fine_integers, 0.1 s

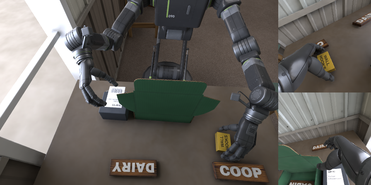R 733 -236 215, 18 76 -62, 97 -23 0, 72, tips 15 3 125, 21 90 126, 4 90 125, -13 90 121, -28 92 108. L 778 219 21, 6 -34 -94, -100 4 -8, 96, tips 15 11 123, 21 -105 124, 4 -105 125, -13 -106 122, -28 -102 103. Base. Camera 1001 -58 649, -55 -14 -83, -17 98 -5
73261,-23553,21549,-18975,-15075,-9213,7171,1477,329,12473,2128,9009,12563,372,8992,12522,-1258,9016,12126,-2772,9199,10826,77775,21868,2096,20034,-21218,4295,9600,1510,1087,12313,2110,-10458,12427,400,-10536,12528,-1254,-10588,12157,-2796,-10248,10331,0,0,0

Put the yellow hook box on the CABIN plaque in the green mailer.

73263,-23551,21562,-18974,-15077,-9211,7179,1462,340,12474,2123,8943,12559,376,9009,12523,-1247,8984,12118,-2767,9160,10810,77767,21871,2084,20032,-21216,4296,9157,1510,87,12413,2110,-9558,12527,400,-9936,12528,-1254,-9988,12157,-2796,-9748,10631,7,-2,1
